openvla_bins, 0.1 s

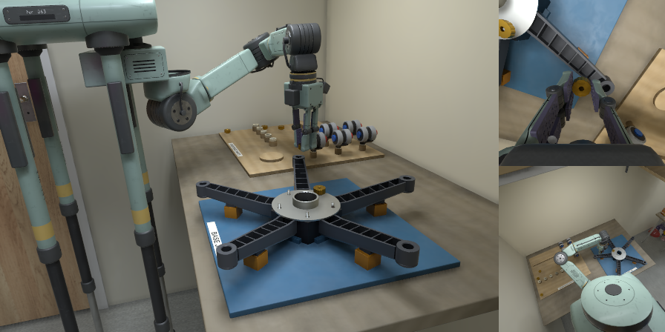R 137 -62 928, 6 93 35, -60 -25 76, 25. Base. Camera 419, -6 -94 -35

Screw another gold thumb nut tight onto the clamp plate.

119 138 109 128 125 127 0 128 128 128
